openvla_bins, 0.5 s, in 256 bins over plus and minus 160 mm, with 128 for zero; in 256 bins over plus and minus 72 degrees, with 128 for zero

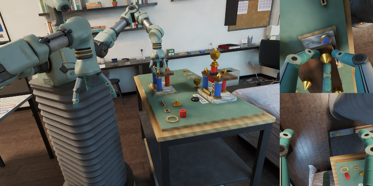R -181 12 643, 10 92 37, 54 -36 76, 142, tips 0 -82 147, 71 41 147, -71 41 147. L 124 -144 1102, 10 92 37, -92 22 -32, 28, tips 0 22 146, 19 -13 146, -19 -9 147. Base. Camera 463, -10 -92 -37

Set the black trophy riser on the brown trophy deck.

128 128 128 128 128 128 255 128 128 128 128 128 128 128 128 128 123 88 112 128 128 128 65 128 128 128 128 129 128 129 128 128 128 128 128
